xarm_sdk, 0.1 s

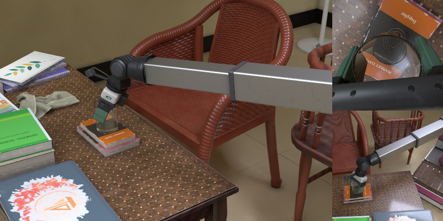R 988 -446 101, 41 -4 -91, -10 -100 0, 79. Camera 511 1097 952, 15 -87 -47, -98 -18 0
arm.set_servo_cartesian([988.0, -445.7, 101.1, -180.0, -24.2, -5.6])
arm.set_gripper_position(715)

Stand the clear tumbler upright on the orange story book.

arm.set_servo_cartesian([987.9, -445.9, 100.2, -180.0, -24.2, -5.6])
arm.set_gripper_position(850)
